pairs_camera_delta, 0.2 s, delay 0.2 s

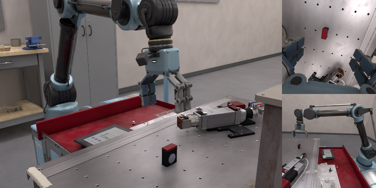R 66 38 729, 9 98 19, -62 -9 78, 120. Camera 384, -1 -96 -27

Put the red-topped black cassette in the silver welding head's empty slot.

position x=+19 y=+25 z=-24 rotation rx=+5.0 ry=-1.2 rz=+3.9 grip=+1
